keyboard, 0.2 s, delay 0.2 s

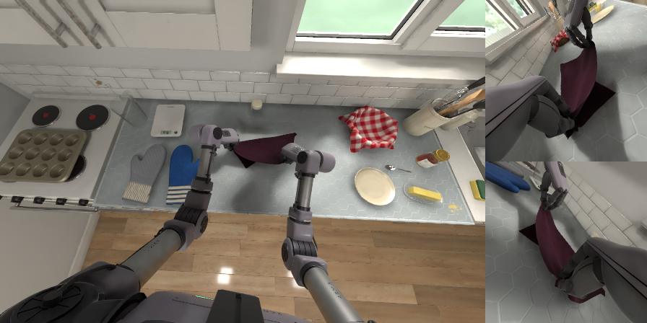R 200 732 294, -4 100 6, -61 -7 79, 0, tips 14 37 124, 21 49 125, 5 48 126, -11 47 122, -28 48 110. L -48 732 361, 6 100 4, -92 7 -39, 0, tips 14 -36 124, 20 -48 125, 5 -47 125, -11 -47 122, -28 -48 110. Base. Camera 797, 0 93 36, 100 0 0

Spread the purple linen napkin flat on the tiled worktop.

R> d4 r28 w33 i4 j3 L> d3 r28 w29 i3 q2 l5 thumb 0 -1 -1 index 0 1 -1
